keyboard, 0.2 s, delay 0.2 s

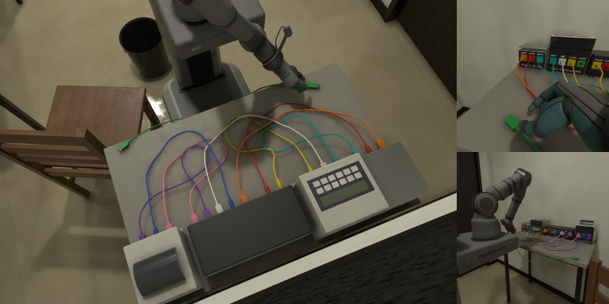R 184 931 566, 65 74 17, 25 0 -97, 10, tips 13 23 104, 13 56 105, 5 36 62. Base. Camera 974, -5 94 35, 100 5 0

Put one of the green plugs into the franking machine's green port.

> d5 f4 w3 e6
